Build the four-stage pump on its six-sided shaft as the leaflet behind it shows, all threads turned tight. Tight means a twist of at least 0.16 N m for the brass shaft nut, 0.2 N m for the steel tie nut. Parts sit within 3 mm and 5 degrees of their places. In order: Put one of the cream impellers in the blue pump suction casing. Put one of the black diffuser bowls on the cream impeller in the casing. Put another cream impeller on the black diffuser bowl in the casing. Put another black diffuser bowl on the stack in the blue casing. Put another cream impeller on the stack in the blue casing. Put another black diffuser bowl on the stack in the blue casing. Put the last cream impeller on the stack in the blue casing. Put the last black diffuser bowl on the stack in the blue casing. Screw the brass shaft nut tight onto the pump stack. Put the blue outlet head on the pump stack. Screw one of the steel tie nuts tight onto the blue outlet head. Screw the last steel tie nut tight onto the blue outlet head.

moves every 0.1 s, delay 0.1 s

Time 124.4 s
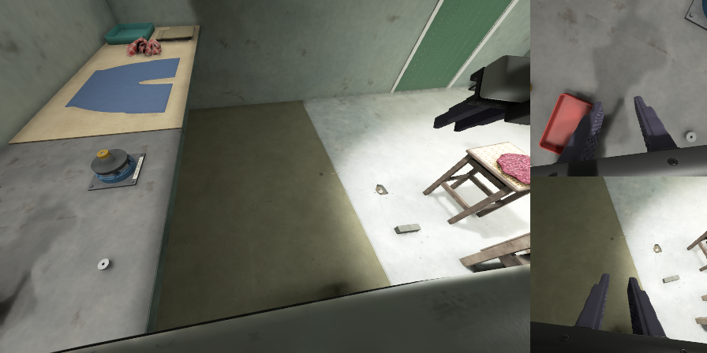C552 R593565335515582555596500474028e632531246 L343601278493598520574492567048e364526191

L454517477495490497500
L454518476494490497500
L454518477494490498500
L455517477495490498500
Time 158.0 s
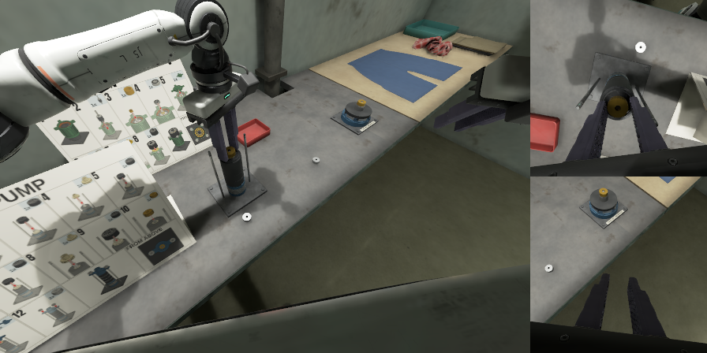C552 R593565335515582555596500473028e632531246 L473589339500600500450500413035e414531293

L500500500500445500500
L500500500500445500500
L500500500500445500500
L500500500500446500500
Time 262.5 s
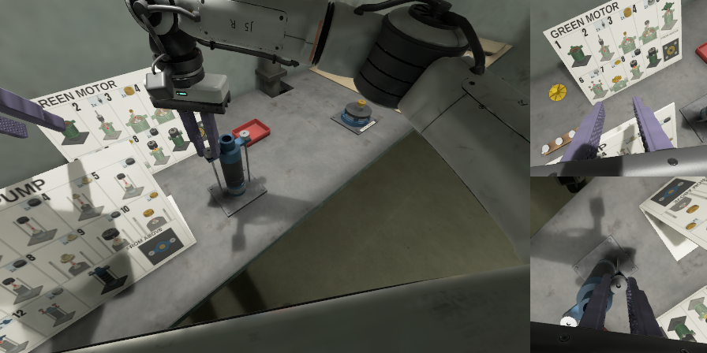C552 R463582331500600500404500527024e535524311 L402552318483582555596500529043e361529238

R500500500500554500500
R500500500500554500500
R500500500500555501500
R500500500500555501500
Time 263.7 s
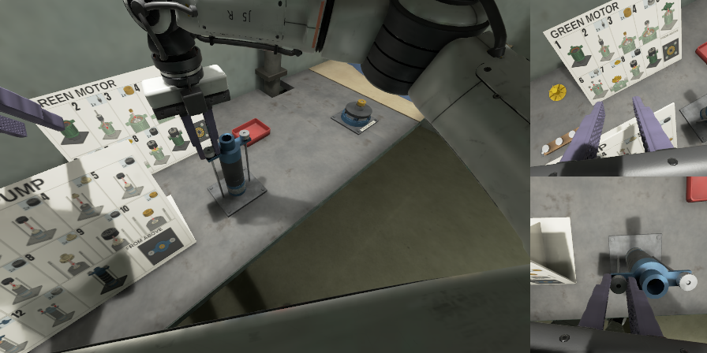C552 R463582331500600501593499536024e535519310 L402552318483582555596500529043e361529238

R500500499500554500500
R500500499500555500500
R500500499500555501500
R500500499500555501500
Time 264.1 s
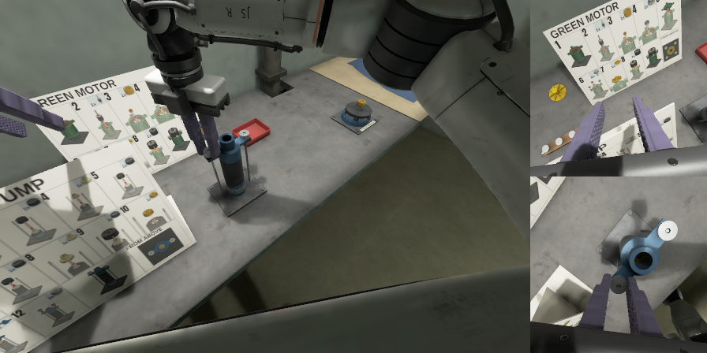C552 R463582331501600500590499456024e535517310 L402552318483582555596500529043e361529238

R500500499499555500500
R500500499499555500500
R500500499500551500500
R500500499500531500500
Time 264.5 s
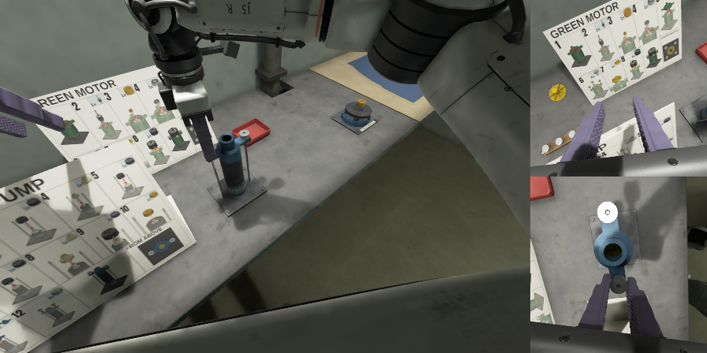C552 R463582331500600500527500404024e535515309 L402552318483582555596500529043e361529238

R500500499500511500500
hold
hold
R500500500500499500510
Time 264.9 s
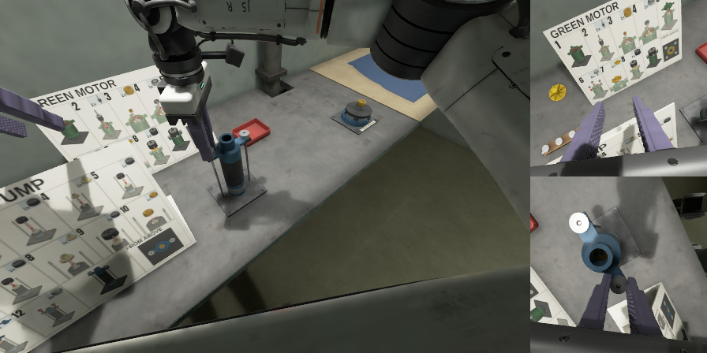C552 R463582331500600500499500400024e535514309 L402552318483582555596500529043e361529238

R500500500500499500506
hold
hold
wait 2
R500500500500496500500
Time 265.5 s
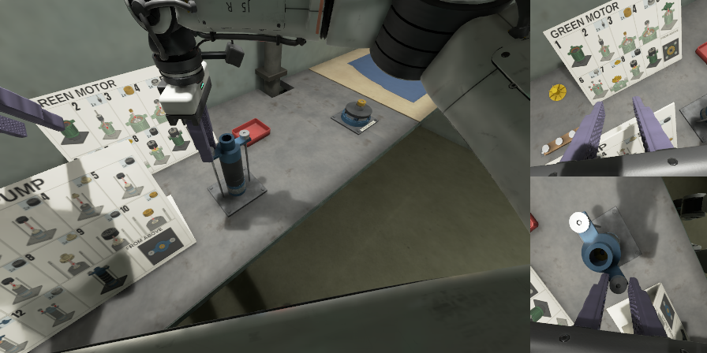C552 R463582331500600500500500400030e535514309 L402552318483582555596500529043e361529238

R500500500500477500500
R500500500500456500500
R500500500500447500500
R500500501500446500500
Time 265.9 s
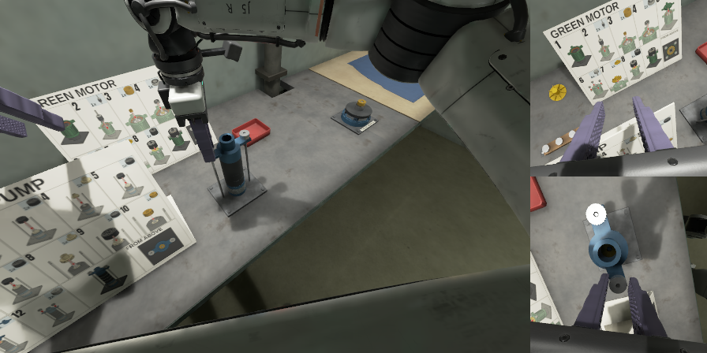C552 R463582331500600500534500406030e535515309 L402552318483582555596500529043e361529238

R500500500500446500500
R500500500500445500500
R500500500501445500500
R500500500500445500500
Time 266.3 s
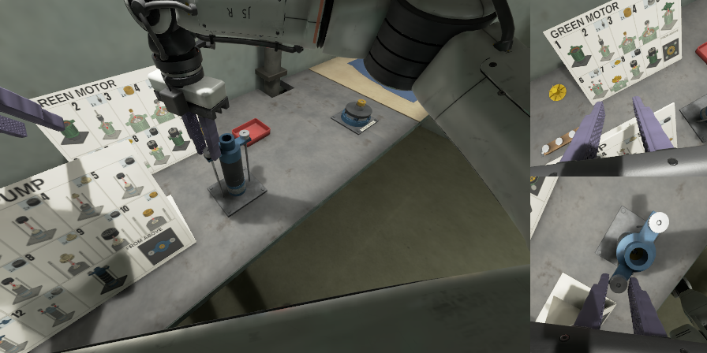C552 R463582331500600500592500461030e535518310 L402552318483582555596500529043e361529238

R500500500500445500500
R500500500500445500500
R500500500500445500500
R500500500500446500500
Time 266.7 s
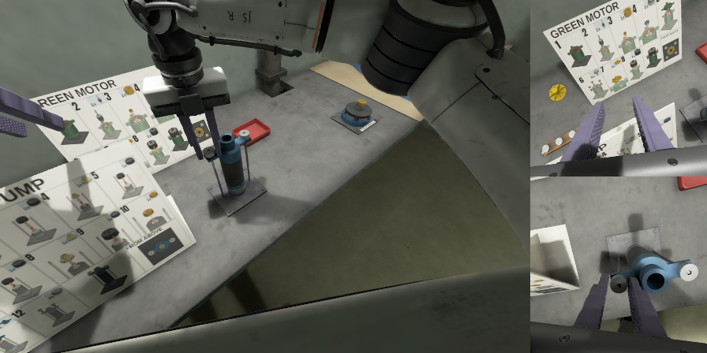C552 R463582331500600500595500532030e535520310 L402552318483582555596500529043e361529238

R500500500500446500500
R500500500500445501500
R500500500500445501500
R500500500500445500500
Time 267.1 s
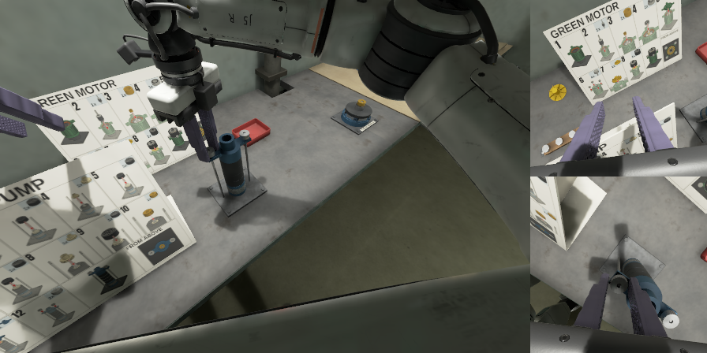C552 R463582331500600500540500592030e535521311 L402552318483582555596500529043e361529238

R500500500500445500500
R499500500500445500500
R500500500501446500500
R500500500501446500500
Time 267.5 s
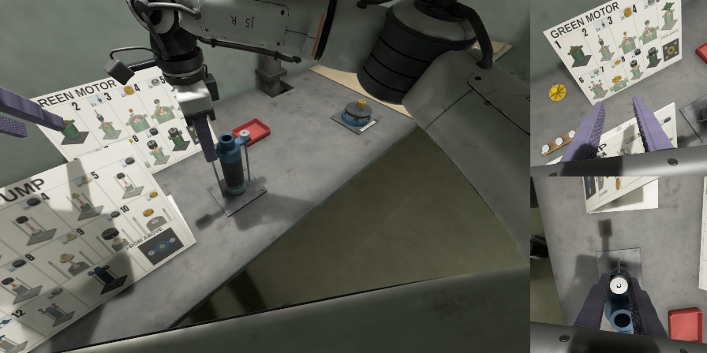C552 R463582331500600500449500586030e535523311 L402552318483582555596500529043e361529238

R500500500500445500500
R500501500500445500500
R500500500500445500500
R500500500500445500500
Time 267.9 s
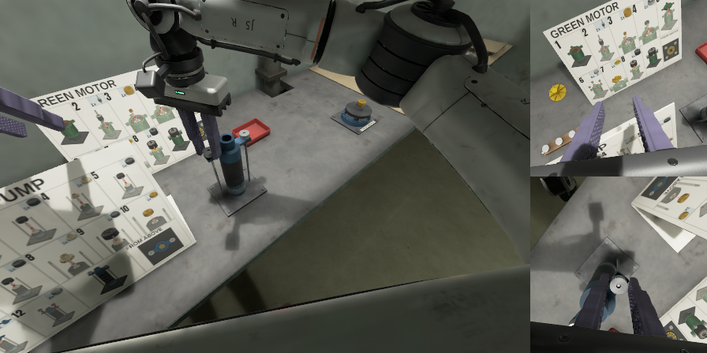C552 R463582331499600500405499531030e536524311 L402552318483582555596500529043e361529238

R500500500500445500500
R500500500501445500500
R500500500501446500500
R500500500500449499500
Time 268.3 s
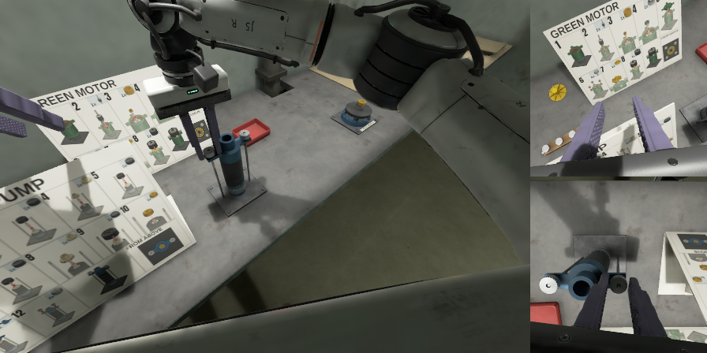C552 R463582331499600500419499441030e535525311 L402552318483582555596500529043e361529238

R500500500500468499500
R500500500500489500500
hold
R500500500500501500470
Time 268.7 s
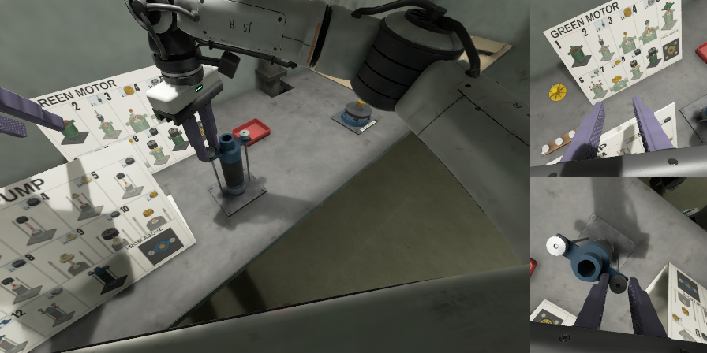C552 R463582331500600500456500410030e535525311 L402552318483582555596500529043e361529238

hold
hold
hold
hold
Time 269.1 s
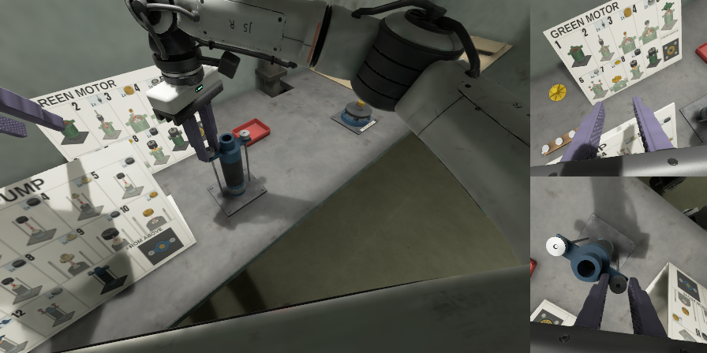C552 R463582331500600499456500410030e535525311 L402552318483582555596500529043e361529238

hold
R500500500500503500500
R500500500500522500500
R500500500500542500500
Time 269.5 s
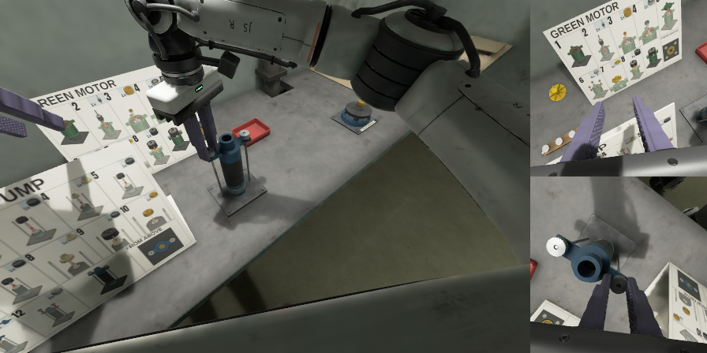C552 R463582331500600500455500411024e535525311 L402552318483582555596500529043e361529238

R500500500500550500500
R500500500500552500500
R500500500500553500500
R500500500500553500500
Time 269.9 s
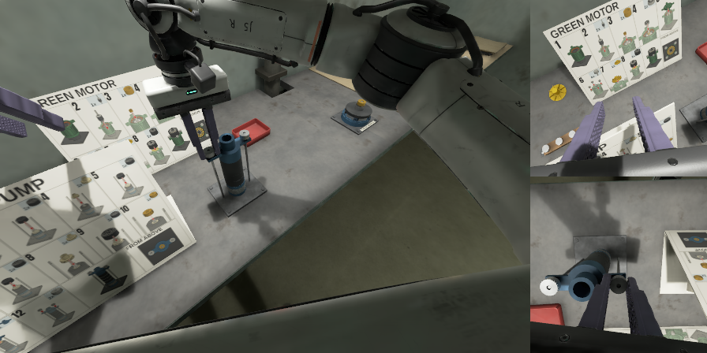C552 R463582331500600500412500453024e535525311 L402552318483582555596500529043e361529238

R500500500500552500500
R500500500500552500500
R500500500500553500500
R500500500500553500500
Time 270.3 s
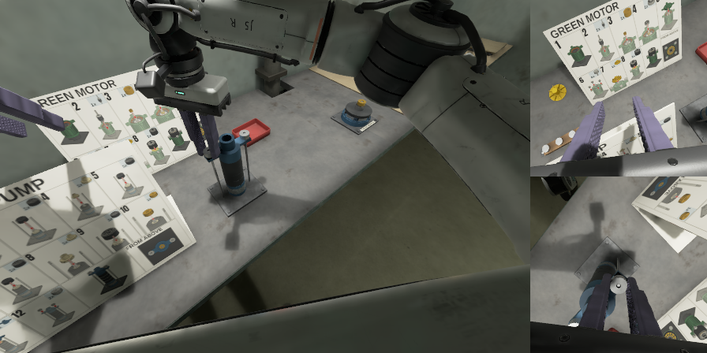C552 R463582331500600500408500540024e535524311 L402552318483582555596500529043e361529238

R500500500500552500500
R500500500500552500500
R500500500500553500500
R500500500500553500500
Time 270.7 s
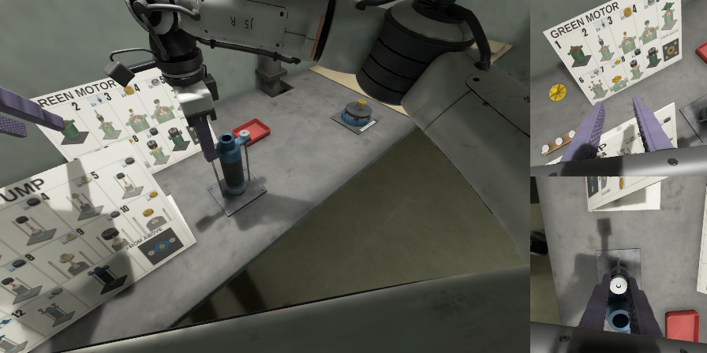C552 R463582331500600500464500593024e535523311 L402552318483582555596500529043e361529238

R500500500500553500500
R500500500500552500500
R500500500500552500500
R500500500500553500500
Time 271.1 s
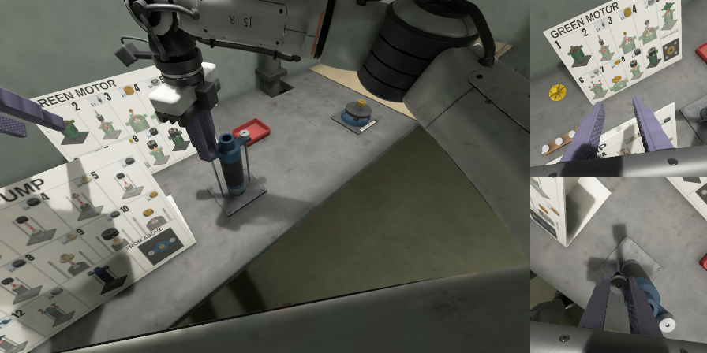C552 R463582331500600501533499594024e535522311 L402552318483582555596500529043e361529238

R500500500500553500500
R500500500500552500500
R500500500500552500500
R500500499500553500500
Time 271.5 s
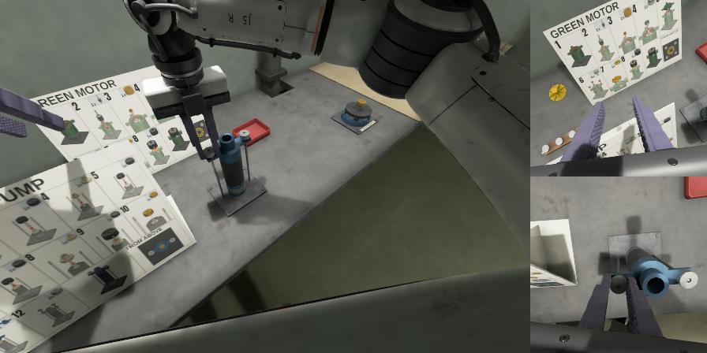C552 R463582331500600501594499533024e535520311 L402552318483582555596500529043e361529238

R500500499500553500500
R500500499500552500500e500494499
R500500499500552500500
R500500499500553500500
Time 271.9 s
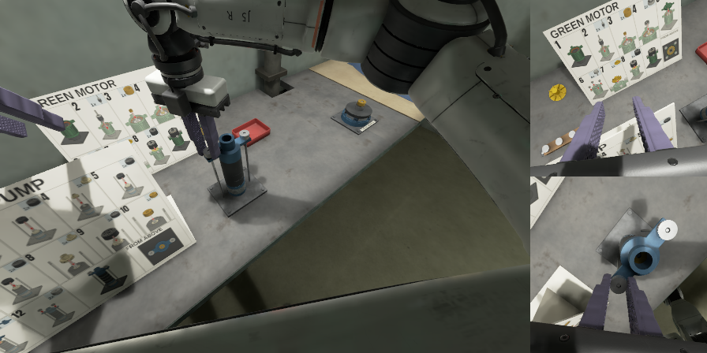C552 R463582331501600500593499465024e535518310 L402552318483582555596500529043e361529238

R500500499500553500500
R500500499500549500500
R501500500500531500500
R501500500
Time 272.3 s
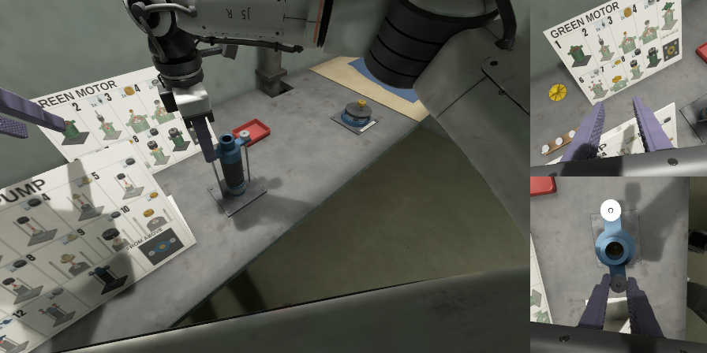C552 R463583331500600500533500406025e535517310 L402552318483582555596500529043e361529238

hold
hold
R501500500500500500510
R501500500500500500506
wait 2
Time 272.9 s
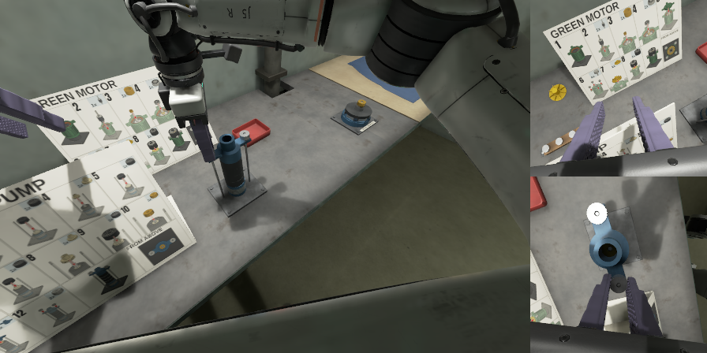C552 R463583331500600500524500403024e535516310 L402552318483582555596500529043e361529238

hold
hold
R500500500500488500500
R500500500500467500500
